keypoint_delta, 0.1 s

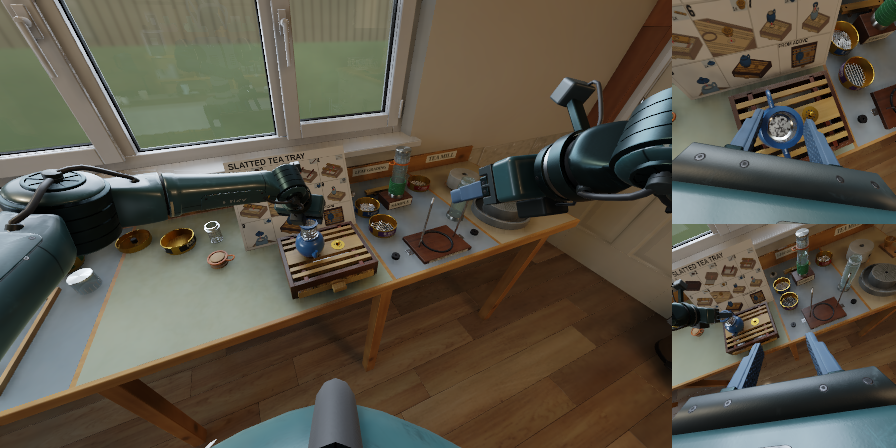R 224 205 329, -14 67 73, 98 0 19, 59. L -77 417 537, 8 83 55, 99 0 -15, 55. Base. Head 0 39. Camera 1412, 0 63 78, 100 0 0

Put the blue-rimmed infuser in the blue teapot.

R500500500 L500503500495499501504499499 B500500500 E500500
